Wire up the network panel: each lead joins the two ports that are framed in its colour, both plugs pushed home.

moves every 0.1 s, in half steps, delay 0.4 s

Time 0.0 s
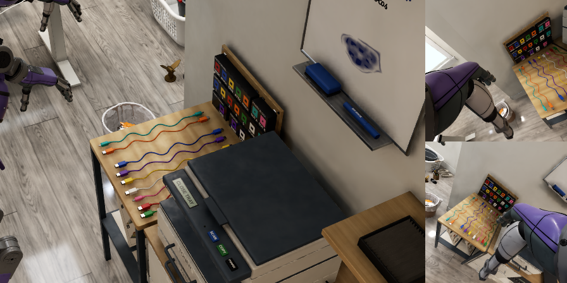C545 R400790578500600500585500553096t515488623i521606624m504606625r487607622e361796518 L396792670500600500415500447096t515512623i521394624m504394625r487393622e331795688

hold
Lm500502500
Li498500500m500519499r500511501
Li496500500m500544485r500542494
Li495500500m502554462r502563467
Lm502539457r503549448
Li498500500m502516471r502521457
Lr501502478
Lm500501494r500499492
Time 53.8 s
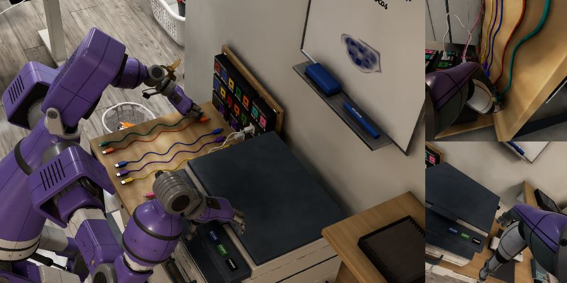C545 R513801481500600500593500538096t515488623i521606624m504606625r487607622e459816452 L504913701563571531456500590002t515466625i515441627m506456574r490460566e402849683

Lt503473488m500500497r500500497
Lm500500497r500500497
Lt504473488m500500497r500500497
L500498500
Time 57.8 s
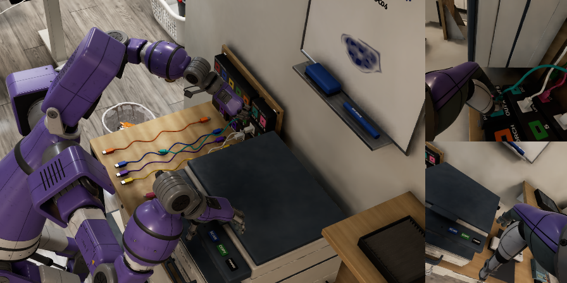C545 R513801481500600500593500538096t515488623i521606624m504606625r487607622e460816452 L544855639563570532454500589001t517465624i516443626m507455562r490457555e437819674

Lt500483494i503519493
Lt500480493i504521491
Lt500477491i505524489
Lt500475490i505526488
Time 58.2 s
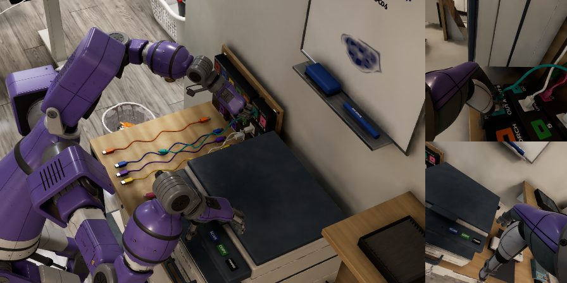C545 R513801481500600500593500538096t515488623i521606624m504606625r487607622e459816452 L545854640564571530457500590001t518465624i516443626m507455562r490457555e437819674

Lt501472488i506528486
L504500507t500472488
L505498509500500500500
L506498511500504500500t500473488
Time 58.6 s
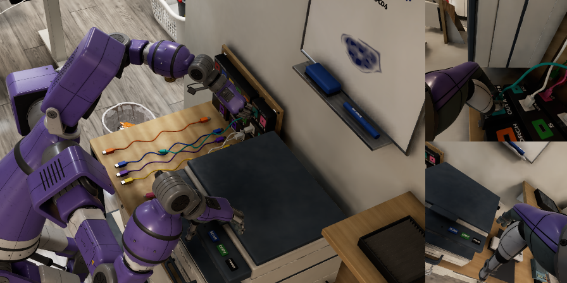C545 R513801480500600500593500538096t515488623i521606624m504606625r487607622e459816452 L546854640565571528460500592001t518465624i516443626m507455562r490457555e438820674

L511500512500508500500
L512502514502510499500
L515502515502512499500
L517502516502512499500
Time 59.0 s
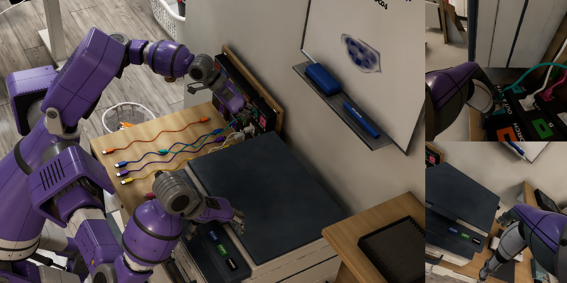C545 R513801480500600500593500538096t515488623i521606624m504606625r487607622e459816452 L546854640565571528460500592000t518464624i516443626m507455562r490457555e437820674

L517502516499508498500t497475489i506530485
L516502517501504497500t498475489
hold
hold
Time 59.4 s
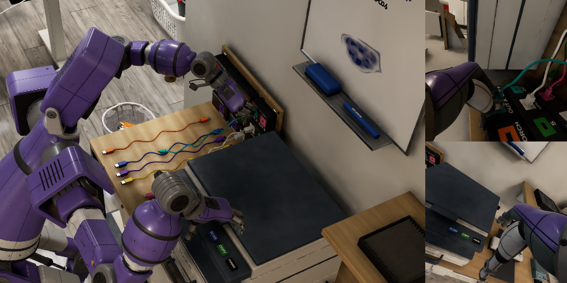C545 R513801480500600500593500538096t515488623i521606624m504606625r487607622e459816452 L547854641567571521470500595000t520463623i516442626m507455562r490457555e439822672

hold
hold
L505504509500486500500
L498504505500478500500
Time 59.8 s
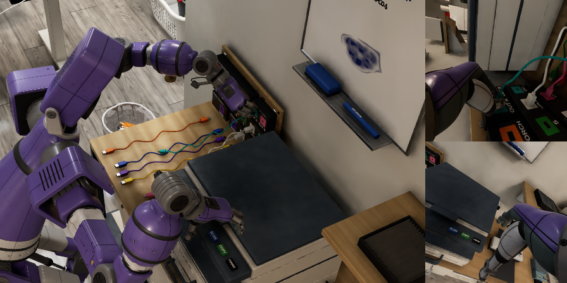C545 R513801480500600500593500538096t515488623i521606624m504606625r487607622e459816452 L547854641568571520472500596000t522462623i516442626m507455562r490457555e439823672

L499504507501486497500
L504502512501500497500
L507502512500506500500
L509502513500508500500t499475489
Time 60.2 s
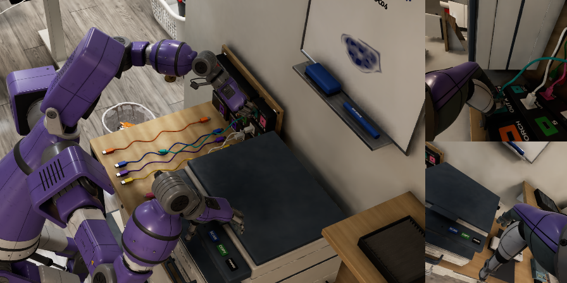C545 R513801480500600500593500538096t515488623i521606624m504606625r487607622e459816452 L546854641566571524465500594000t521462623i516442626m507455562r490457555e438821673

L513502516500508500500
L513502516502506499500e506500494
L513504516502502499500
hold
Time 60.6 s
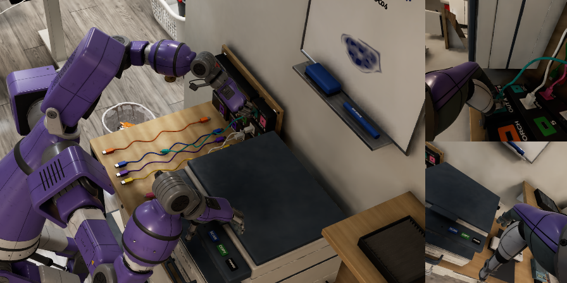C545 R513801480500600500593500538096t515488623i521606624m504606625r487607622e459816452 L546854641567571522468501595000t521462623i516442626m507455562r490457555e438822673

hold
hold
hold
hold
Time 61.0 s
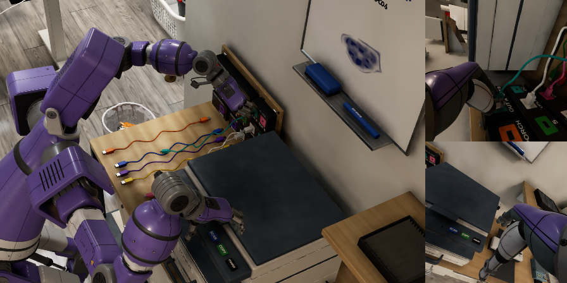C545 R513801480500600500593500538096t515488623i521606624m504606625r487607622e459816452 L547854641568571520472500596000t522462623i516442626m507455562r490457555e439822672

L509502513
hold
L509502513
hold
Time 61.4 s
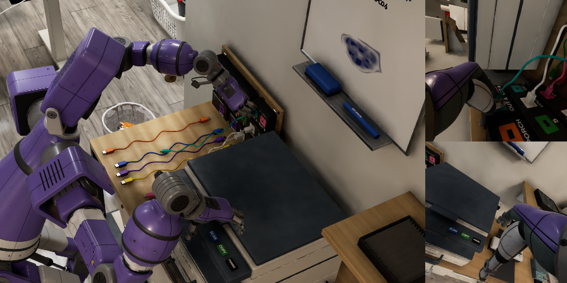C545 R513801480500600500593500538096t515488623i521606624m504606625r487607622e459816452 L547854642568571520472500596000t522462623i516442626m507455562r490457555e439822672

hold
L504504507502476499500
L500504500502460499500t497481492i504523490
L499502498499468498500t499493498i501508498
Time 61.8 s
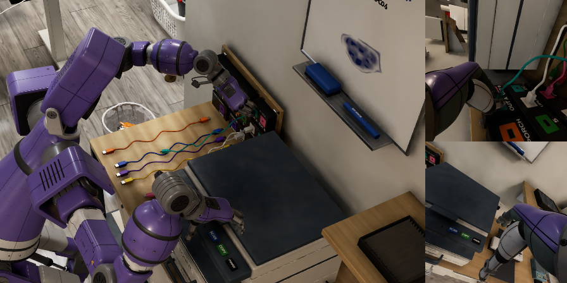C545 R513801480500600500593500538096t515488623i521606624m504606625r487607622e459816452 L547854642568571520472500596000t522462623i516442626m507455562r490457555e439822672

Lt502500500i499500500
Lt502500500i499499500
L500502504t502500499i500499499
Lt501501499i500499499
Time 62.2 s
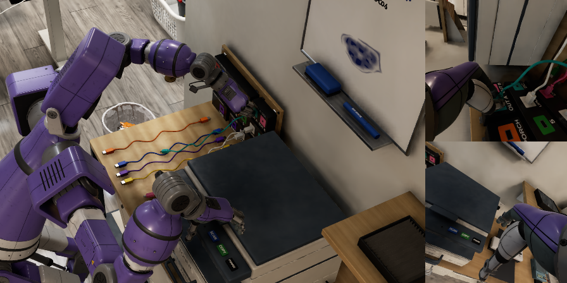C545 R513801480500600500593500538096t515488623i521606624m504606625r487607622e459816452 L547854641563571531455500589001t520464624i517442626m507455562r490457555e438818673

Lt500506500i500495499m500500502r500501502
Lt496508501i499493499r500501505
Lt495506501m500501507r500501505
Lt495503500i499499500m500503506r500501506
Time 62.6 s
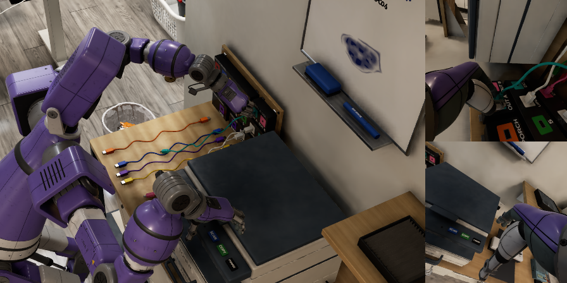C545 R513801481500600500593500538096t515488623i521606624m504606625r487607622e459816452 L547854642563571532454501589003t522465623i515438626m507455562r490457555e438818673

Lt497501500i500501500m500501506r500501505
Lm500500505r500501504
hold
Lt499500500i500501500r500500501
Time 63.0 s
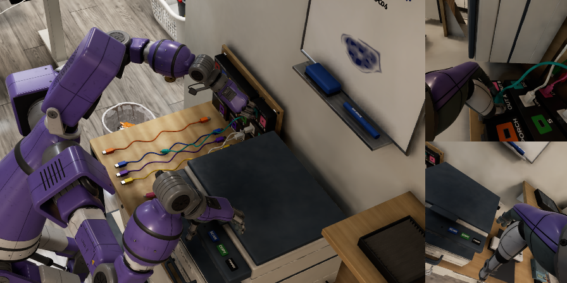C545 R513801481500600500593500538096t515488623i521606624m504606625r487607622e459816452 L547854642563571532454500589013t517472624i515432625m507457568r490459561e438818673

Lm499499501r500500501
L497498499t499502500i500499500
L483480493501498502500t500502500i500499500m500500501
L468462487500498504500
L453452489494494510500e474460516
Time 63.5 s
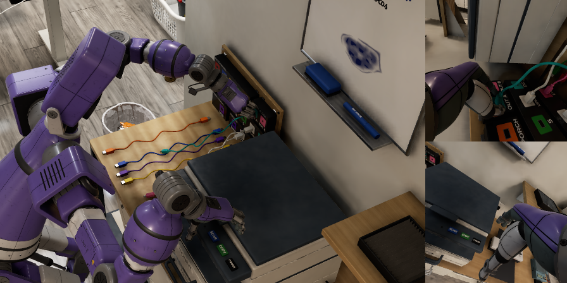C545 R513801481500600500593500538096t515488623i521606624m504606625r487607622e459816452 L547854642563571532454501589013t515473624i515433625m507457573r490460565e438818673

L447460494489490517500
L438484503485486524500
L431512512484484529500
L424540520480482531500
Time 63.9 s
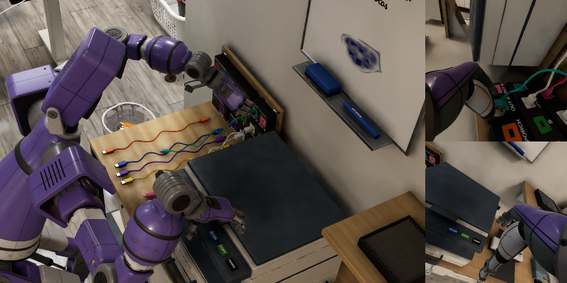C545 R513801481500600500593500538096t515488623i521606624m504606625r487607622e459816452 L541848640560573533452500588015t515474624i515432625m507457574r490460566e435813675

L417560526475480534500
L410574530469476539500
L409576533465474541500e444522527
L409578533464474539500
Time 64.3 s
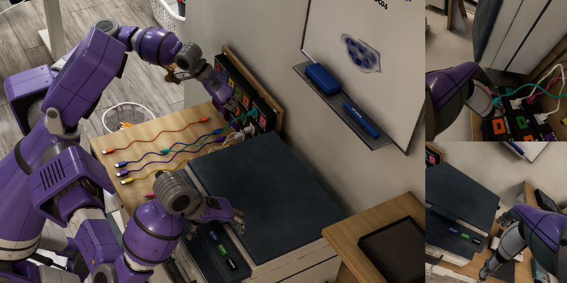C545 R513801481500600500593500538096t515488623i521606624m504606625r487607622e460816452 L529848641545584530444500583015t515474624i515432625m507457574r490460566e430810678

L410578532463474538500
L409580533463476533500
L411576534468478529500
L426568526475484520500
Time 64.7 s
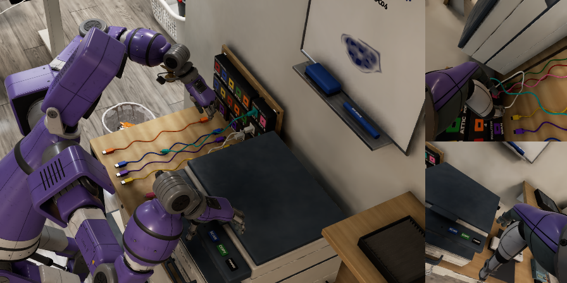C545 R513801481500600500593500538096t515488623i521606624m504606625r487607622e460816453 L506865648512599512428501570015t515474624i515432625m507457574r490460566e415816686

L442564519481488515500
L465558512
L483552507496498502500
L495532503
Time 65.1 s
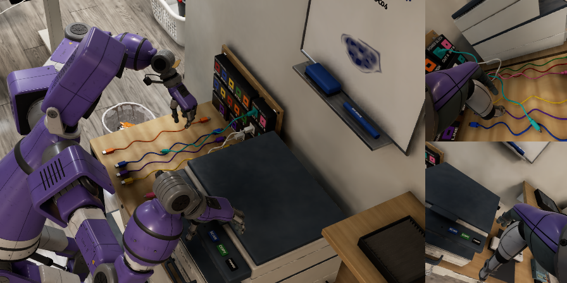C545 R513801481500600500593500538096t515488623i521606624m504606625r487607622e460816453 L487881653492599488418500558015t515475624i515432625m507457574r490460566e402823689

hold
L502500499
hold
L502502499500500504500e509492500
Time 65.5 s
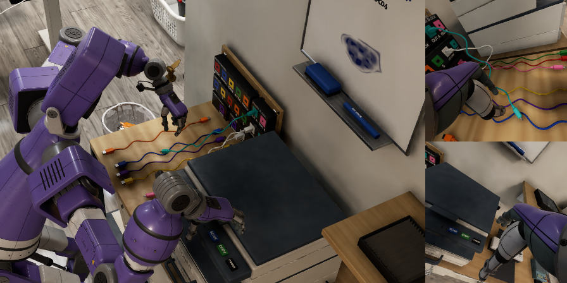C545 R513801481500600500593500538096t515488623i521606624m504606625r487607622e460816453 L482891654489598483417500555015t515475624i515432625m507457574r490460566e398827689

L504506495504494520500
L510510490506488537500
L513512486512482548500
L514514488519478553500
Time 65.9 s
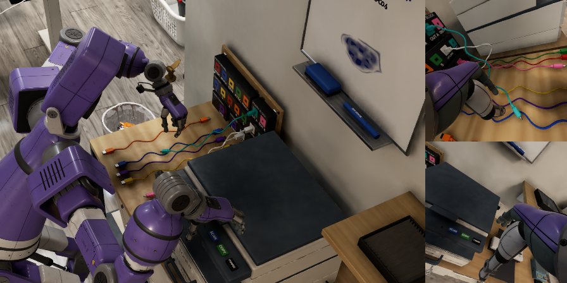C545 R513801481500600500593500538096t515488623i521606624m504606625r487607622e460816453 L482892654489598483417500555015t515475624i515432625m507457574r490460566e398827689

L512512489525474550500
L511512487530470548500e586476466
L508512489535466540500
L509510491539464536500
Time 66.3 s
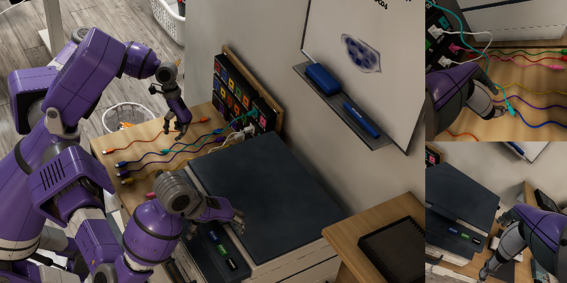C545 R513801481500600500593500538096t515488623i521606624m504606625r487607622e459816452 L483894652461591488416469544015t515475624i515432625m507457574r490460566e413825686

L507512492542464528500
L507510492545462521500
L504510491548462513500
L502510492549462508500e547482461
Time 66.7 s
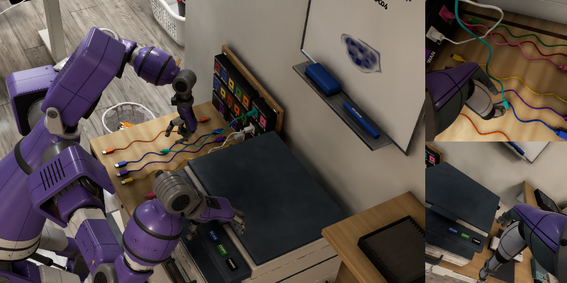C545 R513801481500600500593500538096t515488623i521606624m504606625r487607622e459816452 L484896651438579495422440518015t515475624i515432625m507457574r490460566e426821681

L501510493551462502500e543482461
L502508495550462496500e540486460
L501508493549462490500e533490464
L499510494548464484500e531494465
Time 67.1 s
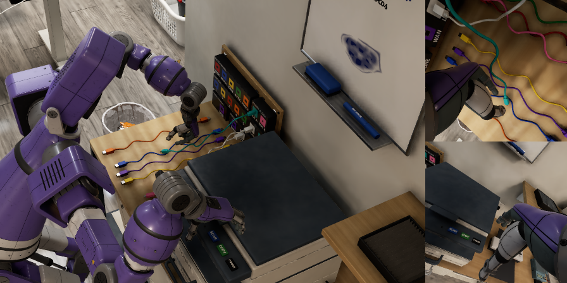C545 R513801481500600500593500538096t515488623i521606624m504606625r487607622e460816453 L485897649429570500432431477015t515475624i515432625m507457574r490460566e438818673

L497510495548466479500e528496467
L497506495546466476500e530502463
L494510494547468473500
L495512496543470470500
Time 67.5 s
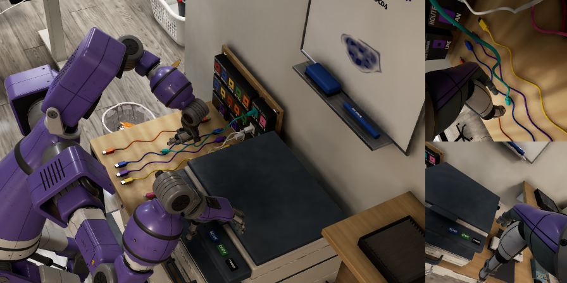C545 R513801481500600500593500538096t515488623i521606624m504606625r487607622e459816452 L485900648432573507443453433015t515475624i515432625m507457574r490460566e448815664

L494522497532478476500
L492528498519486485500
L494522501510494493500
L498508501
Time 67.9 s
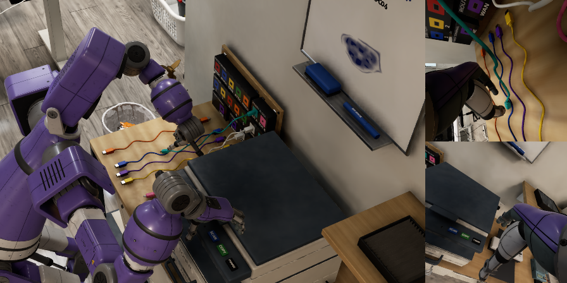C545 R513801481500600500593500538096t515488623i521606624m504606625r487607622e459816452 L485902648443580518455489411015t515475624i515432625m507457574r490460566e453816657

hold
hold
L491500505495500487500
L483498507489498474500e469474544
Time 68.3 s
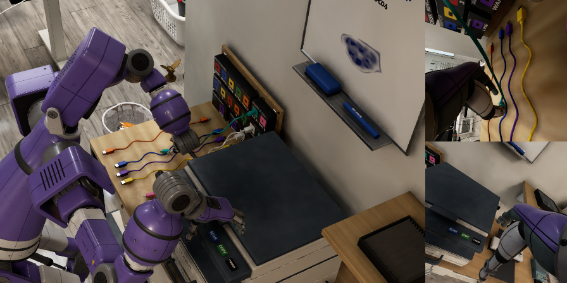C545 R513801481500600500593500538096t515488623i521606624m504606625r487607622e459816452 L484906648448583522461500408015t515475624i515432625m507457574r490460566e455820654

L480498509485498467500e458474554
L481500508485498467500e453494557
L483504507487498471500e450512556
L483510507490498478500e461514541
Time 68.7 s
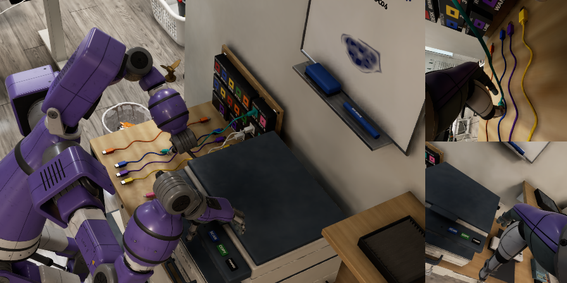C545 R513801481500600500593500538096t515488623i521606624m504606625r487607622e459816452 L483906648456588519461500408015t515475624i515432625m507457574r490460566e452818659

L487514505495498487500e479512520
L492520502
L496516502
hold
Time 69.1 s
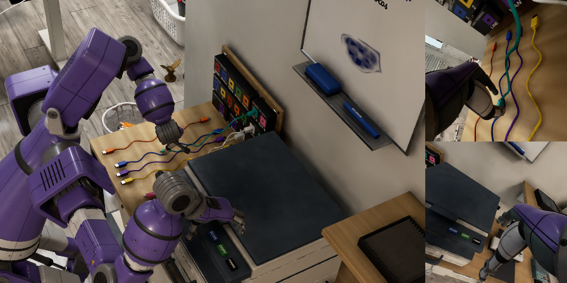C545 R513801481500600500593500538096t515488623i521606624m504606625r487607622e459816452 L480907649475596510462500408015t515475624i515432625m507457574r490460566e443818669

hold
Lt500497500i500503500
Lt500495500i500505500
Lt500495500i500505500
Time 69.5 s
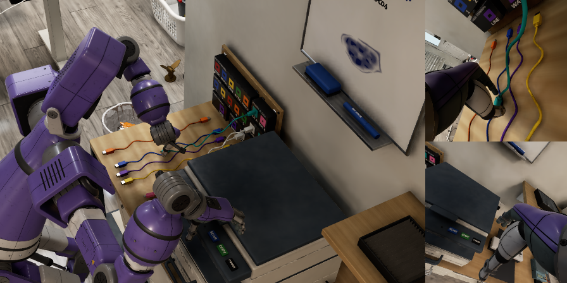C545 R513801481500600500593500538096t515488623i521606624m504606625r487607622e459816452 L479910650477597510462500407015t515475624i515432625m507457574r490460566e442820670

Lt500496500i500505500
Lt500496500i501505500
Lt500496500i501505500
Lt500496500i501505500
Lt500498500i500502500
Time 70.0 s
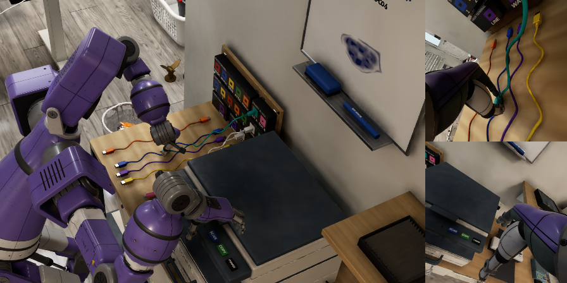C545 R513801481500600500593500538096t515488623i521606624m504606625r487607622e459816452 L479910650477597510462500407008t515470624i515437626m507457574r490460566e442820670

Lt500491497i501510496m500500499r500500499
Lt502480492i503520491m500500497r500500497
Lt503473488i505527487
Li505525488m500500497r500500497
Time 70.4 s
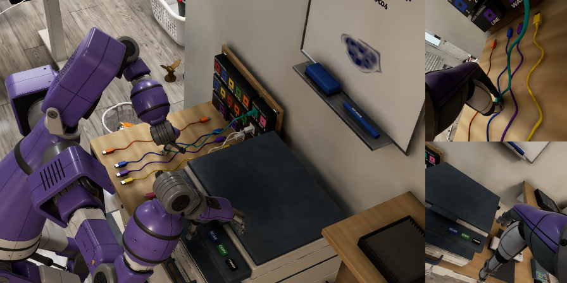C545 R513801481500600500593500538096t515488623i521606624m504606625r487607622e459816452 L479910650477597510462500407003t515467625i516441626m507457574r490460566e442820670

Lt503474489i505526488m500500497r500500497
Lm500500497
Lm500500497r500500497
L502496499498502501500
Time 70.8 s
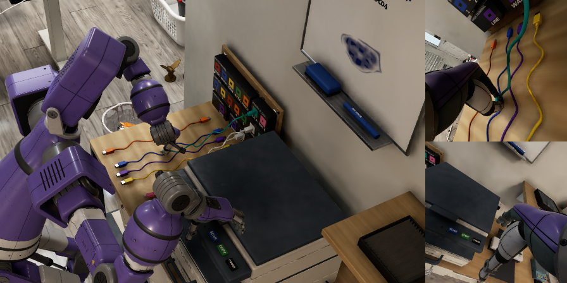C545 R513801481500600500593500538096t515488623i521606624m504606625r487607622e459816452 L479910650477597510462500407000t515465624i516443625m507457572r490460563e442820670

L509474500495510503500i505526487m500500497r500499497
L520450499492518506500
L538438491486532512500m500500497r500499498
L553440481482546517500
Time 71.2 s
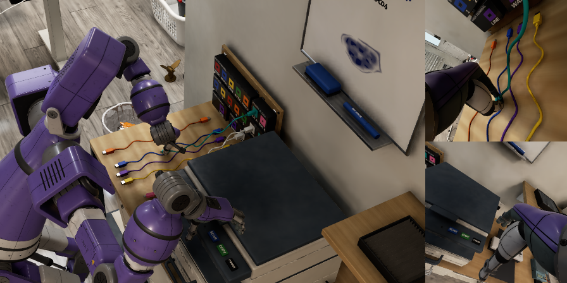C545 R513801481500600500593500538096t515488623i521606624m504606625r487607622e459816452 L479910650477597510462500407000t515465624i516443625m507456568r490460560e442820670

L560444477480556518500e494460501
L558450476481560515500m500499498r500499499e496466497
L551454477483560511500e496472497
L550456478484562508500
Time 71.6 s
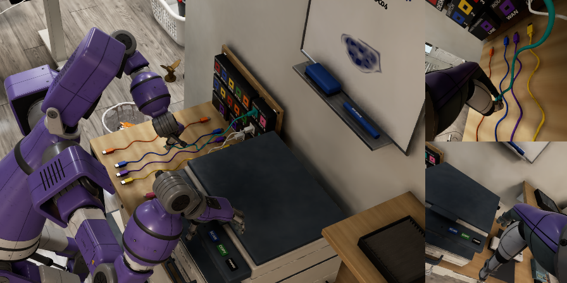C545 R513801481500600500593500538096t515488623i521606624m504606625r487607622e459816452 L483902649473596507451493413000t515465624i516443625m507456565r490459557e440814672

L547456477486562503500
L545458478488562499500
L542460480492564498500
L542460480494564494500e493490504
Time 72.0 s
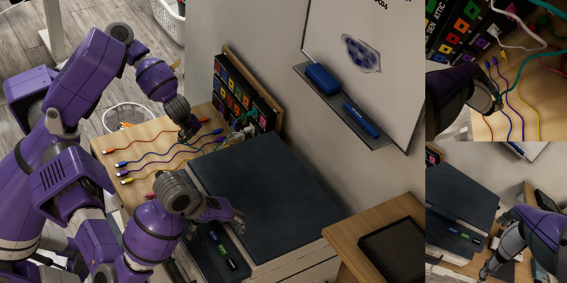C545 R513801481500600500593500538096t515488623i521606624m504606625r487607622e459816452 L495890644465593508419474447001t515465624i516443625m507455563r490457556e439806671

L542462477498562488500e496486500
L544462476500562484500
L544468476504560482500
L545468478505560479500
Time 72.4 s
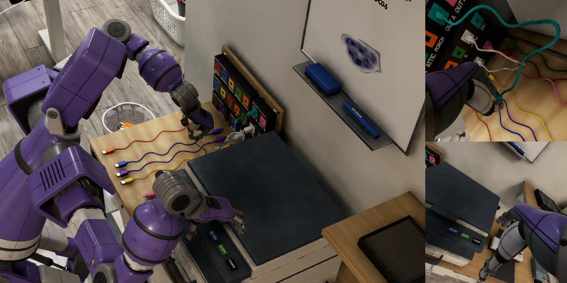C545 R513801481500600500593500538096t515488623i521606624m504606625r487607622e460816452 L505881639470594515405472490001t515465624i516443625m507455563r490457556e437804672

L545476478507558476500
L545482478510556472500
L548490479515554469500e504506498
L548496479518550466500
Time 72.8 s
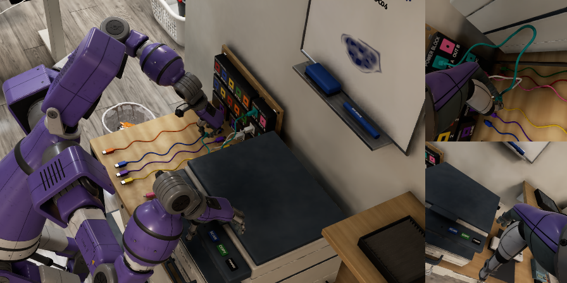C545 R513801481500600500593500538096t515488623i521606624m504606625r487607622e459816452 L515873635491596526407483532001t515465624i516443625m507455563r490457556e437804672

L555502475520548462500
L561510474520546462500t503473488i505527487r500499500
L561514479521538466500
L560516486520530469500
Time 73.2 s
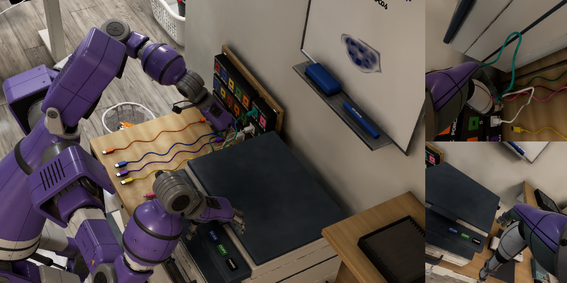C545 R513801481500600500593500538096t515488623i521606624m504606625r487607622e459816452 L526870631521592532424495565001t515465624i516443625m507455563r490457556e438806671

L554518499513520477500
L545520508509512486500
L528512510
L510504502501502497500
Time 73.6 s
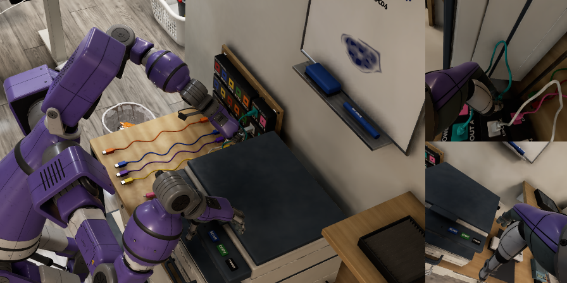C545 R513801481500600500593500538096t515488623i521606624m504606625r487607622e459816452 L540871626553578533447500585000t515464624i516443625m507455563r490457556e443812668

hold
hold
L503504505
L507506510
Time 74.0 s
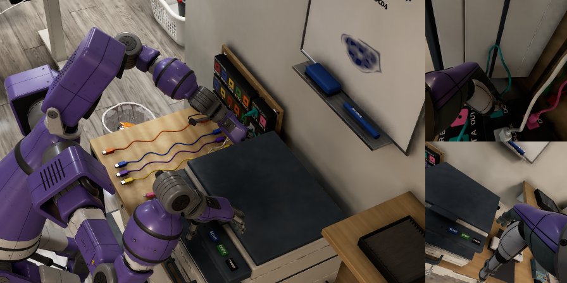C545 R513801481500600500593500538096t515488623i521606624m504606625r487607622e459816452 L548874627562571533453500589000t515464624i516443625m507455563r490457556e446814666

L509504509
L510500506
L507500505500502500500
L507500505500506500500
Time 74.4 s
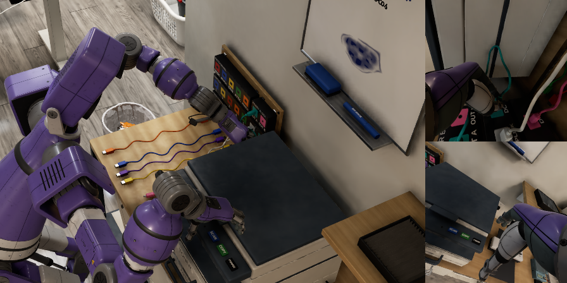C545 R513801481500600500593500538096t515488623i521606624m504606625r487607622e459816452 L548874627563571533454500589000t515464624i516443625m507455563r490457556e446814666

L507500505501510502500e504498495
L508500507500510500500e502506499
L506500506e500504500
hold
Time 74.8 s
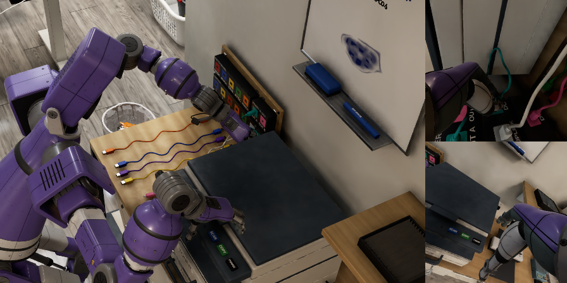C545 R513801481500600500593500538096t515488623i521606624m504606625r487607622e459816452 L550875629563571532454500589000t515464624i516443625m507455563r490457556e447813665

hold
hold
hold
L505500502
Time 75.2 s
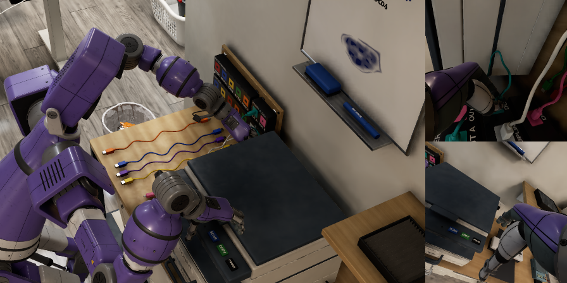C545 R513801481500600500593500538096t515488623i521606624m504606625r487607622e460816453 L550874629565571528460500591000t516464624i517443625m507455563r490456556e447813664

L507500501500502500500
L511500503500504500500
L513502507500508500500
L512500510500512500500
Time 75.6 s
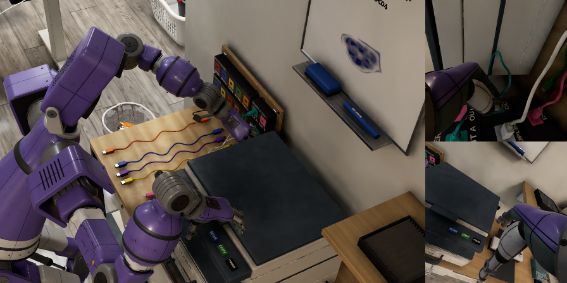C545 R513801481500600500593500538096t515488623i521606624m504606625r487607622e460816453 L551875629564571529459500591000t516464624i517443625m507455563r490456556e447813664

L514500513500512500500
L516500514502510499500
L517502516501510497500
hold
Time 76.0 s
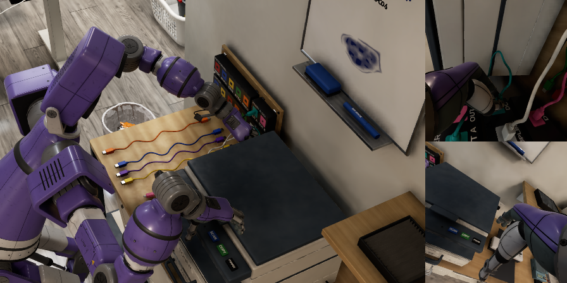C545 R513801480500600500593500538096t515488623i521606624m504606625r487607622e460816453 L551875629565571526462500593000t518464624i516442625m507455562r490456556e447816664

hold
hold
L504500507502486499500
L496498505502478499500e504432498
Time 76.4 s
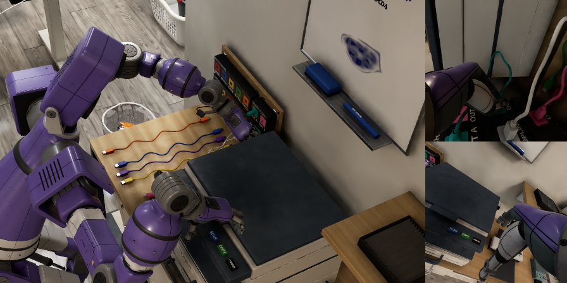C545 R513801480500600500593500538096t515488623i521606624m504606625r487607622e460816453 L552875629567571520471500596000t521462623i516442626m507455563r490456556e447824665

L499498507500486500500
L503500510500500500500
L507500512500508500500
L510502515500510500500
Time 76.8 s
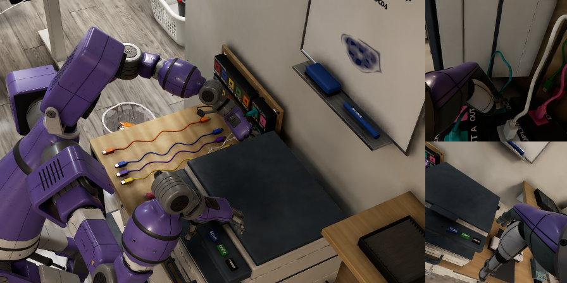C545 R513801480500600500593500538096t515488623i521606624m504606625r487607622e460816453 L552874630567571522469500595000t521462623i516441626m507455562r490456556e447822665

L513502516500508500500
L516500517499506498500
L515500515
hold
